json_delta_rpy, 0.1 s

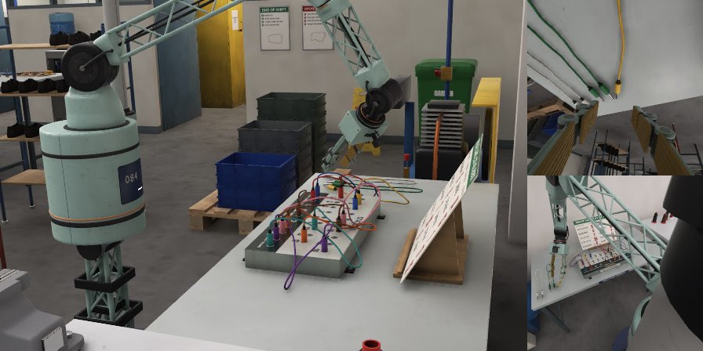R 675 402 99, -53 42 -74, -60 -80 -2, 66. Base. Camera 1191 -1620 633, -35 90 -26, 94 35 -4

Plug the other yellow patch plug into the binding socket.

{"arm": {"position": {"x": 0.3, "y": -0.1, "z": -8.1}, "rotation": {"roll": 0.0, "pitch": 1.4, "yaw": -1.0}}}
